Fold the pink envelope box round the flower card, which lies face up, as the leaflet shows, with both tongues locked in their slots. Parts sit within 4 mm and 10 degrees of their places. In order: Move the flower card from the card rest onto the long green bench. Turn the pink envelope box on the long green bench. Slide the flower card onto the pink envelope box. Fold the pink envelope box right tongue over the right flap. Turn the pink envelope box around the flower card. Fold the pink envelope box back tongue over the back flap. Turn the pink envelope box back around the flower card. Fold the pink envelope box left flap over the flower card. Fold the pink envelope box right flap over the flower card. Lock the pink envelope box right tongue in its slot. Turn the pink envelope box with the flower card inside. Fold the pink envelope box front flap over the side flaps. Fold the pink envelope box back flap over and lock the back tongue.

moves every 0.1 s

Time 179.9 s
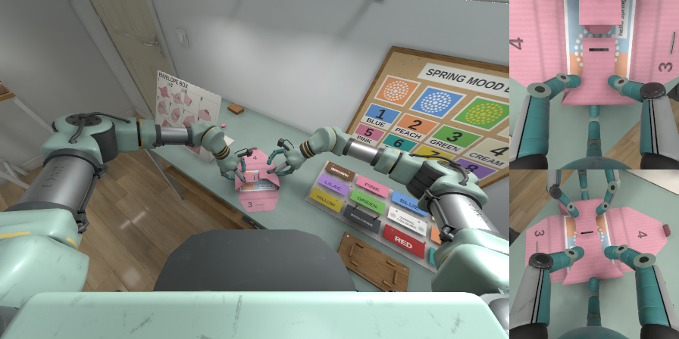C552 R517636357430571505541535584048t500475647i522513646m460522647e606582303 L484646355534594502553483417046t500531646i527485646m473485646e410562318 E500552

R495499498 L501499499
R495499498 L501499499
hold
R498499499
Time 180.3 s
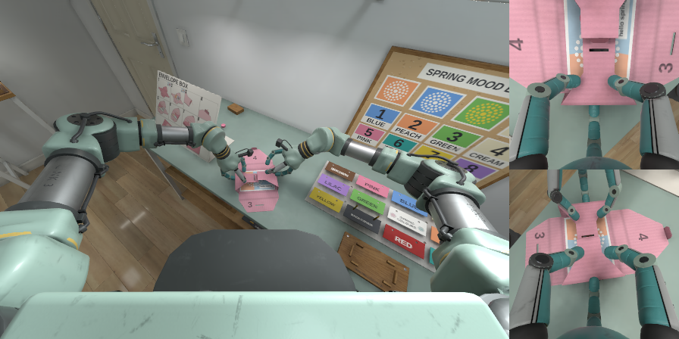C552 R516636357430571505541535584048t500475647i522513646m461523647e605582303 L484646355534594502553483417046t500531646i527485646m473485646e410562318 E500552

hold
hold
hold
R500500499 L501498499500500502500
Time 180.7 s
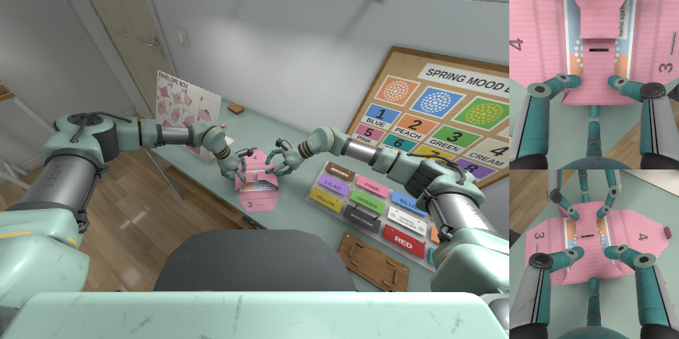C552 R516636357430571505541535584048t500475647i522513646m461522647e605582303 L484646355534594502553483417046t500531646i527485646m473485646e410562318 E500552

L502498499500500503500
L503498499500500503500
L503498499500500503500
L504498499500500503500
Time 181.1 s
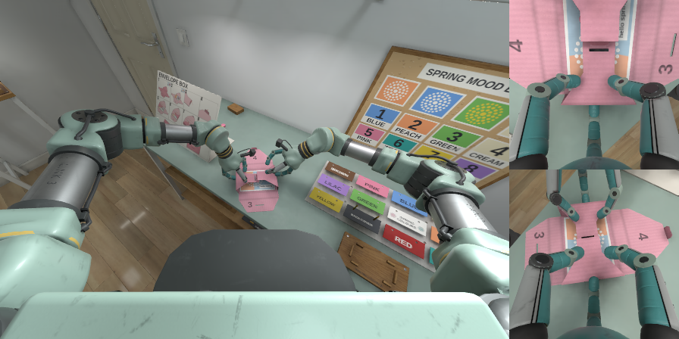C552 R516636357430571505541535584047t500475647i522513646m461522646e605582303 L485646355530595502554485417046t500531646i527485646m473485647e413561320 E500552

L504498499500500503500
L503498499500500503500
L502498499500500503500m501501500
Lm502501500
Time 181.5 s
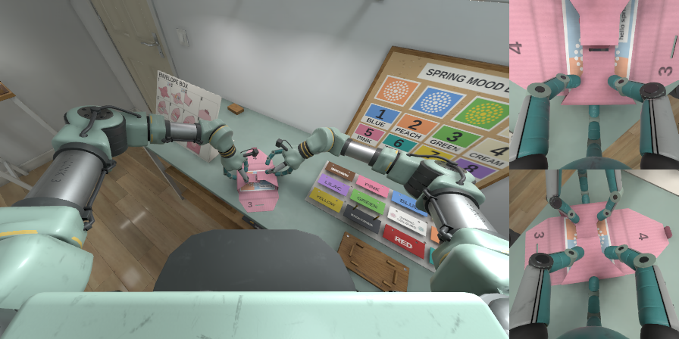C552 R516636357430571505541535584047t500475647i522513646m462522646e605582303 L486646355526597502554487417046t500531646i527485646m473484647e416559321 E500552

hold
hold
hold
hold
L499499498500500497500
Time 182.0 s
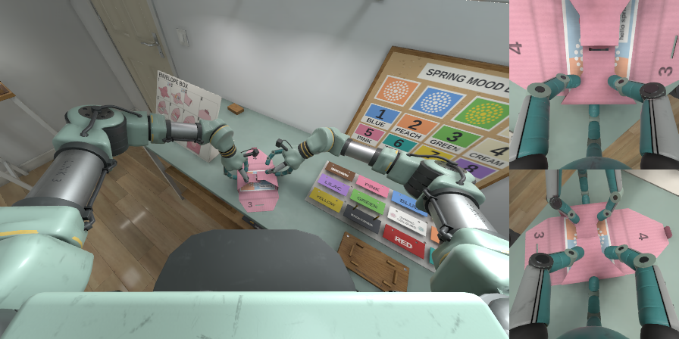C552 R516636357430571505541535584047t500475647i522513646m462522646e605582303 L486646355526597502554487417046t500531646i527485646m473485647e416559321 E500552

L499498498501500494500m502501500
L498498498501500490500
L497497498501500487500
L496498498501500485500m502501499
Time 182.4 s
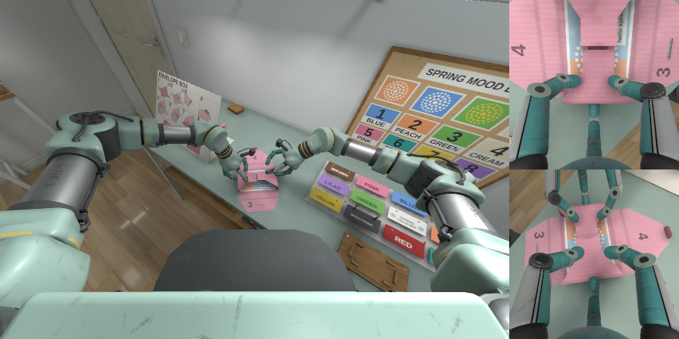C552 R516636357430571505541535584047t500475647i522513646m462522646e605582303 L486645355536593502552482417045t500531646i527485646m474485647e410562318 E500552

L496497499501500486500
L497498499501500490500
hold
hold
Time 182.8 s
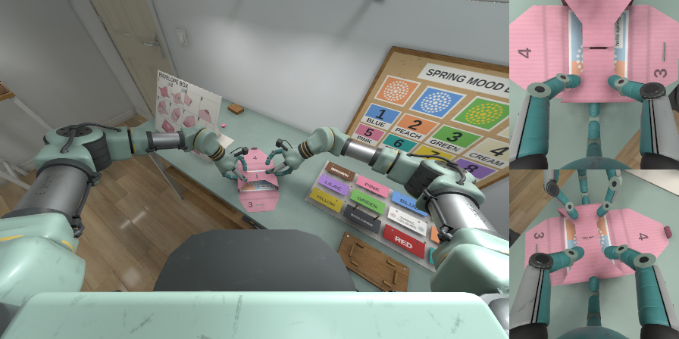C552 R516636357430571505541535584047t500475647i522513646m462522646e605582303 L486645355548587503550476417045t500531646i527485647m474485646e404567314 E500552

hold
R500496499 L499498499500500496500
R501493499 L497498499500500492500
R504491499 L495499498501500489500
